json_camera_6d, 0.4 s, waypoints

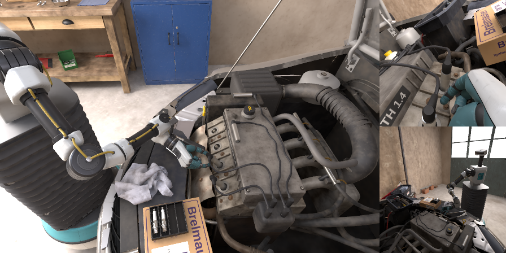R 67 132 846, 92 21 33, 8 73 -68, 23, tips 15 20 124, 15 74 125, 7 43 74, -10 41 64, -21 39 59. Camera 1454, 0 -70 -71
{"arm": {"position": [0.067, 0.132, 0.846], "rotation": [0.388, -0.647, -0.657, 0.076, 0.732, -0.677], "gripper": 0.023, "thumb": [0.015, 0.020, 0.124], "index": [0.015, 0.074, 0.125], "middle": [0.007, 0.043, 0.074], "ring": [-0.010, 0.041, 0.064], "little": [-0.021, 0.039, 0.059]}}

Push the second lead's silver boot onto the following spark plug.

{"arm": {"position": [0.031, 0.107, 0.837], "rotation": [0.458, -0.748, -0.480, 0.164, 0.602, -0.782], "gripper": 0.023, "thumb": [0.015, 0.020, 0.124], "index": [0.014, 0.073, 0.125], "middle": [0.007, 0.043, 0.074], "ring": [-0.010, 0.040, 0.066], "little": [-0.021, 0.039, 0.059]}}
